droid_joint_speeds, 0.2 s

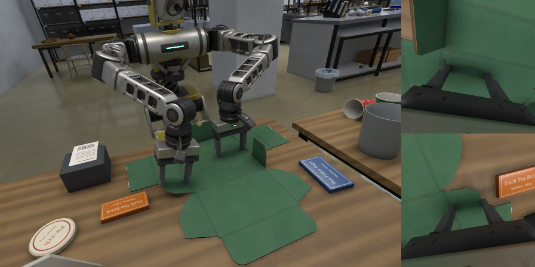R joints 92 11 -115 50 -82 80 -143, 582 -163 27, 1 -22 -98, 1 -98 22, 61. L joints 88 15 -104 74 -88 76 -121, 505 54 15, 1 0 -100, 1 -100 0, 80. Torso joints 333. Base. Camera 1047 -220 448, -82 26 -51, 35 94 -8

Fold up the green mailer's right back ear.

[-0.01, -0.42, -0.22, -0.33, -0.18, 0.32, 0.11, 0.46, 0.00, 0.00, 0.00, 0.00, 0.00, 0.00, 0.00, 0.27, 0.000, 0.000, 0.000, 0.00]
